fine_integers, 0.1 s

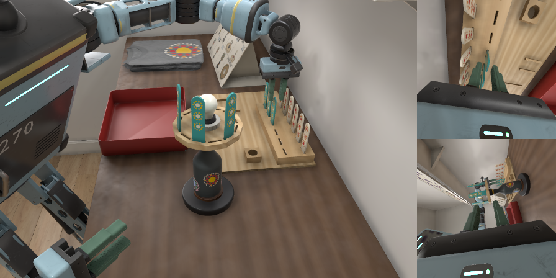R 434 -175 230, 28 96 -1, 0 -1 -100, 30. L 550 508 138, 0 -1 -100, -89 -46 1, 22. Base. Camera 698 -452 695, -29 74 -61, 93 36 -1
43398,-17461,22958,-15682,2210,-2265,2986,54954,50808,13771,26761,-16312,32,2231,0,0,0

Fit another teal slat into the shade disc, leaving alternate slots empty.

43390,-17465,22945,-15681,2210,-2262,2986,54881,50672,10999,26913,-16277,70,2230,0,-5,1
